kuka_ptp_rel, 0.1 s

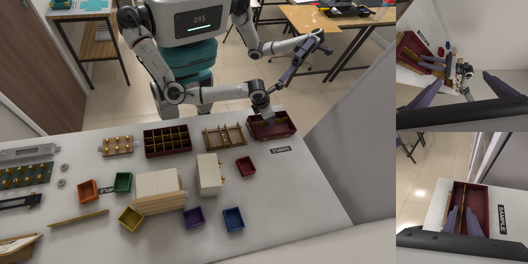R joints 57 -9 -62 67 -127 71 -13, 496 215 35, 14 52 -84, 97 -26 0, 26. L joints 6 32 37 105 114 -98 -138, 409 300 238, 38 -92 -12, 14 -7 99, 128. Torso joints 384. Base. Camera 819 -370 744, -48 29 -83, 46 89 5

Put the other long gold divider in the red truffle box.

R: PTP_REL {A1 0.23, A2 0.04, A3 0.09, A4 0.26, A5 0.11, A6 0.30, A7 0.19}
